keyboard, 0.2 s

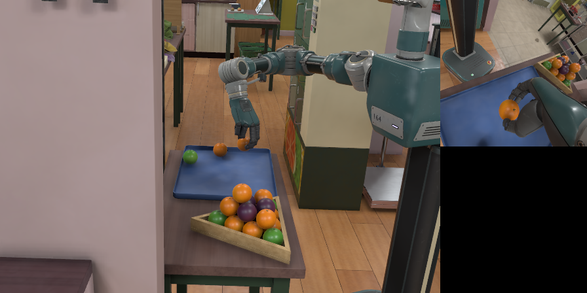R 98 558 1447, -9 98 19, 49 21 -85, 38, tips 15 19 124, 24 72 126, 6 72 125, -10 41 58, -21 41 53. Camera 1419, 1 37 93, 100 -3 0

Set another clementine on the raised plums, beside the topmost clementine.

> d2 r9 s46 x15 ring -1 1 -1 little 0 1 -2
